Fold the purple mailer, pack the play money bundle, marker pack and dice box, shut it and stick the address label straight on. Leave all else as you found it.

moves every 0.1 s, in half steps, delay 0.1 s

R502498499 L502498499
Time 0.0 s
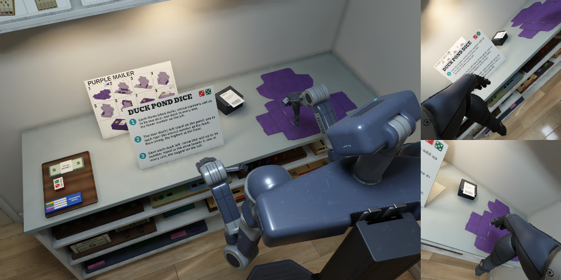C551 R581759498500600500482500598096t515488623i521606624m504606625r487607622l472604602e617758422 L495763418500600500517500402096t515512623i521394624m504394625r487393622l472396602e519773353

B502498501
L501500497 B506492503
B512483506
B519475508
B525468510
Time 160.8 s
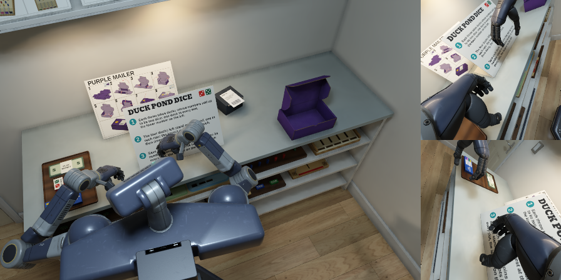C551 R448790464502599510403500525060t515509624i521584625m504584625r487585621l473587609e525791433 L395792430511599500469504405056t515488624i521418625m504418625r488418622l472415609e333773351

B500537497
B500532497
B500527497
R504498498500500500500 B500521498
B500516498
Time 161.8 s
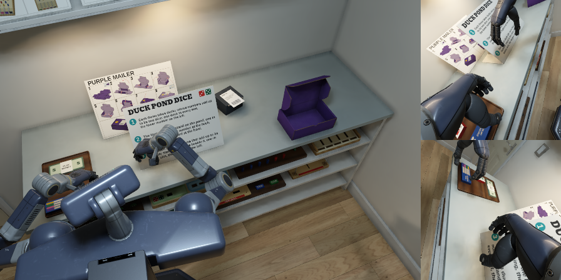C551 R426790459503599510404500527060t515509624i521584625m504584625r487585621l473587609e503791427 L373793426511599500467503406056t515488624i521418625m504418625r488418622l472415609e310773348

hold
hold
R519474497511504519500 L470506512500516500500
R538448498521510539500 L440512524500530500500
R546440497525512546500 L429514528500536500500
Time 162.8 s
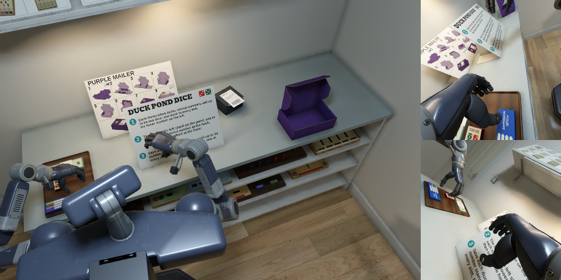C551 R438771460459583537421447531060t515509624i521584625m504584625r487585621l473587609e509807406 L351798435511599496434504425056t515488624i521418625m504418625r488418622l472415609e311776349

R540446498525512546500 L427514529501536502500e498476554
R539448497524510544500 L428516531501536502500e501474561
R539446497524510544500 L428516531501536502500
R538446499525512546500 L433516528501534502500
R538448499525512546500 L455508518501524502500
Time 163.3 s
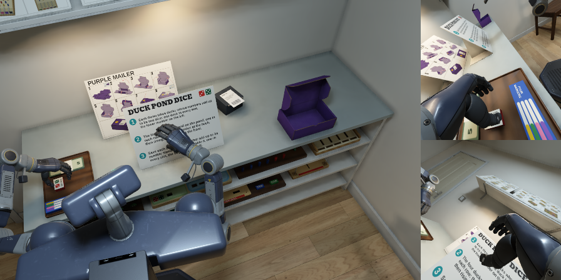C551 R447757460437553557450416522060t515509624i521584625m504584625r487585621l473587609e500818387 L333802443509599493414504448056t515488624i521418625m504418625r488418622l472415609e311769364

R536448499525510546500 L479502507501512502500
R536448499526510547500 L494500501
R534452500522510545500
R522470502513508527500
R507490501
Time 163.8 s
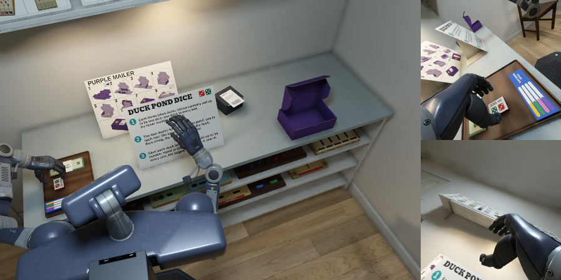C551 R457739461431504572496400502060t515509624i521584625m504584625r487585621l473587609e490821376 L324804446508599492408504462056t515488624i521418625m504418625r488418622l472415609e312766371

hold
hold
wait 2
R504498498
R505492497504500503500
R506482494507502505500
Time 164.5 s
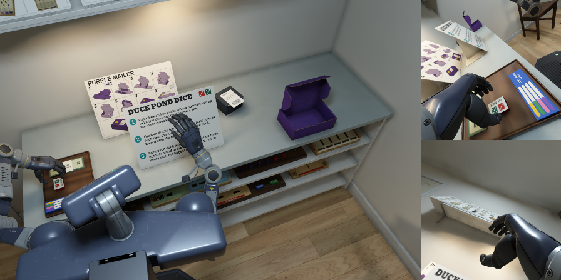C551 R458738461432500574500400500060t515509624i521584625m504584625r487585621l473587609e489821376 L324804446507599492408504462056t515488624i521418625m504418625r488418622l472415609e312766371

R510468492509502509500
R515456490513502511500e516498516
R520448487516504516500e521496518
R526442486515506519500e522496520
R528438485514506522500e523494526
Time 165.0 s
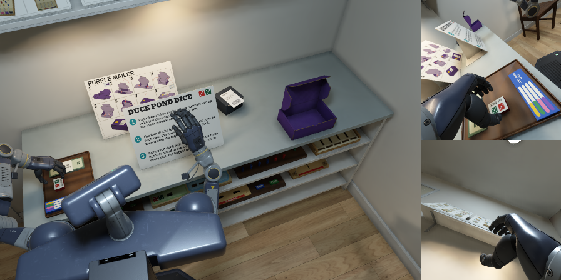C551 R461728460435487574509401490060t515509624i521584625m504584625r487585621l473587609e492821379 L324804446507599492408504462056t515488624i521418625m504418625r488418622l472415609e312766371

R532436487513504525500e526490527
R534440491512504525500e529488528
R535446497506506527500e532486528
R533454502497506524500e533484532
R526462511489504522500e535482531
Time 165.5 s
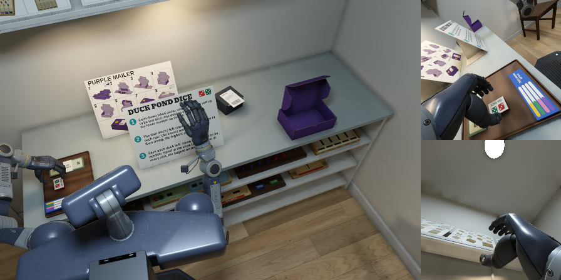C551 R469712457442467575528406479060t515509624i521584625m504584625r487585621l473587609e500818386 L324804446507599492408504462056t515488624i521418625m504418625r488418622l472415609e312767371

R518476520483502519500e537478530
R505492529475500512500e539476529
R491510537468498504500e540474528
R475528541460496494500e544470526
R462546539456496486500e547466522
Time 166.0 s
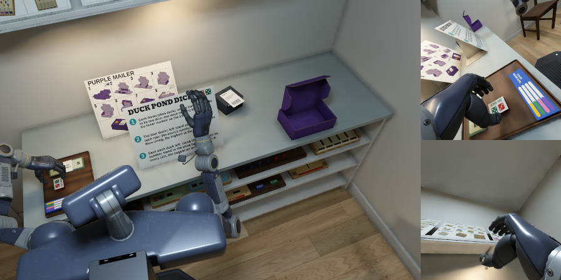C551 R472707465449474582541409497060t515509624i521584625m504584625r487585621l473587609e512812394 L324804446507599492408504462056t515488624i521418625m504418625r488418622l472415609e312767371

R449564532453494476500e547464520
R443582525451490465500e546462518
R439596513450486459500e545460516
R441608496452484454500e546458513
R448614481453482448500e544458510
